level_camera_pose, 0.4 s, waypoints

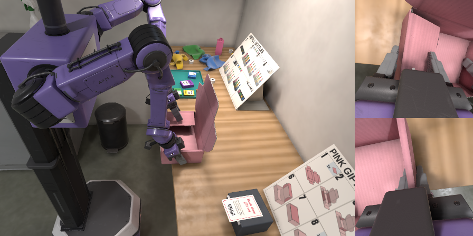R 74 760 603, 48 87 5, 10 0 -100, 13. L 55 709 824, 49 86 -15, 9 -23 -97, 60. Base. Camera 1632, 5 66 75, 100 -7 0
R518690401548587505510500400013 L514677456549586485509477403060 B500500500

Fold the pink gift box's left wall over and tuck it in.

R519691401549587505510500401004 L514683457548587485509479403050
